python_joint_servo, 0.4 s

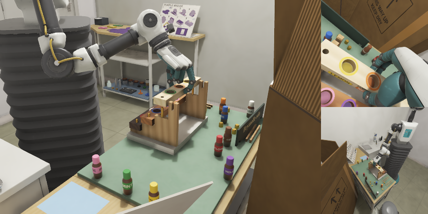R joints 1 20 112 -8 -88 48, 418 -385 183, 1 0 -100, 70 -71 1, 39, tips 15 19 124, 23 73 126, 6 73 126, -10 43 56, -22 41 51. Torso joints 450. Base. Camera 175 -1184 513, 20 88 -43, 98 -22 0
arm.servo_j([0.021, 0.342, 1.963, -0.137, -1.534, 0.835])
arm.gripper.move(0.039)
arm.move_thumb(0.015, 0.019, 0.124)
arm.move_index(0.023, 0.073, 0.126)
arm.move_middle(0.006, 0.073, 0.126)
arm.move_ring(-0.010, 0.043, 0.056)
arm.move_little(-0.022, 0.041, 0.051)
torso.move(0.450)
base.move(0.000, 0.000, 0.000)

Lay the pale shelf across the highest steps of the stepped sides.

arm.servo_j([-0.001, 0.332, 1.941, -0.154, -1.479, 0.850])
arm.gripper.move(0.024)
arm.move_thumb(0.016, 0.035, 0.121)
arm.move_index(0.023, 0.065, 0.124)
arm.move_middle(0.006, 0.065, 0.123)
arm.move_little(-0.021, 0.040, 0.052)
